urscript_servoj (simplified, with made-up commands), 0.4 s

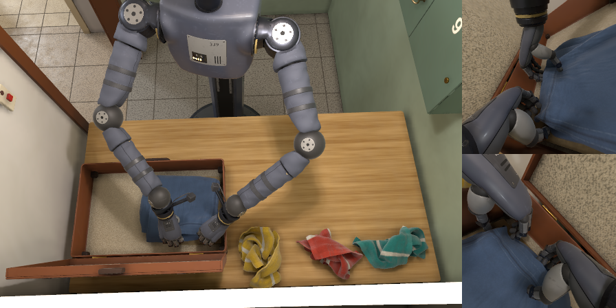R joints 63 15 -90 60 54 -46 34, 635 -36 48, -12 -5 -99, 91 40 -13, 50, tips 15 14 124, 21 79 125, 4 78 125, -13 78 122, -28 80 109. L joints 69 28 -104 71 71 -24 10, 613 85 48, 2 -2 -100, -72 69 -3, 39, tips 15 -21 125, 20 -77 124, 4 -72 125, -13 -72 122, -28 -73 109. Torso joints 802. Base. Camera 795 226 1402, -34 -9 -94, -19 98 -2
right: servoj([1.1060, 0.2531, -1.5635, 1.0442, 0.9353, -0.7986, 0.5862])
right: rq_move(122)
right: set_thumb([0.015, 0.014, 0.124])
right: set_index([0.021, 0.079, 0.125])
right: set_middle([0.004, 0.078, 0.125])
right: set_ring([-0.013, 0.078, 0.122])
right: set_little([-0.028, 0.080, 0.109])
left: servoj([1.1998, 0.4858, -1.8115, 1.2371, 1.2468, -0.4113, 0.1726])
left: rq_move(153)
left: set_thumb([0.015, -0.021, 0.125])
left: set_index([0.020, -0.077, 0.124])
left: set_middle([0.004, -0.072, 0.125])
left: set_ring([-0.013, -0.072, 0.122])
left: set_little([-0.028, -0.073, 0.109])
set_torso([0.802])
set_base([0.000, 0.000, 0.0000])

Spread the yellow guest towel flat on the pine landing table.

right: servoj([1.1040, 0.2553, -1.5625, 1.0490, 0.9157, -0.7863, 0.5994])
right: rq_move(131)
right: set_thumb([0.015, 0.017, 0.124])
right: set_index([0.021, 0.078, 0.125])
left: servoj([1.2046, 0.4846, -1.8147, 1.2377, 1.2557, -0.4269, 0.1688])
left: rq_move(163)
left: set_index([0.021, -0.071, 0.125])
left: set_middle([0.004, -0.073, 0.125])
left: set_ring([-0.012, -0.072, 0.122])
left: set_little([-0.028, -0.074, 0.109])
set_base([0.000, 0.000, -0.0004])
